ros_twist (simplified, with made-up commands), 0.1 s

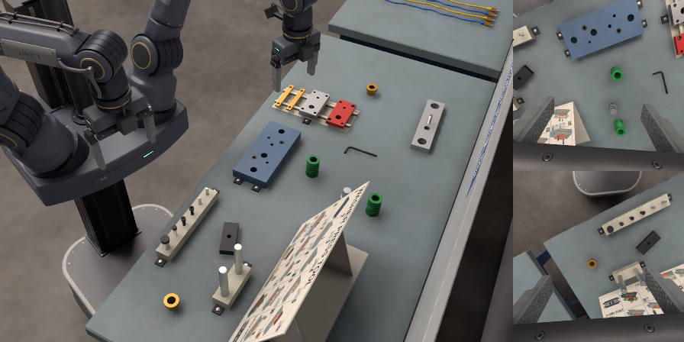R 403 -88 416, -1 0 -100, 1 100 0, 104. L 410 375 361, 0 0 -100, 8 100 0, 99. Base. Camera 1139 -385 1165, -51 44 -74, 66 75 0

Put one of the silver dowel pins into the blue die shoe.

right_twist: {linear: {x: 0.093, y: -0.183, z: -0.111}, angular: {x: 0.02, y: -0.03, z: -0.04}}
right_gripper: {position: 0.071}
left_twist: {linear: {x: -0.045, y: -0.168, z: -0.166}, angular: {x: 0.01, y: 0.01, z: -0.31}}
left_gripper: {position: 0.066}
cmd_vel: {linear: {x: 0.000, y: 0.000}, angular: {z: 0.00}}
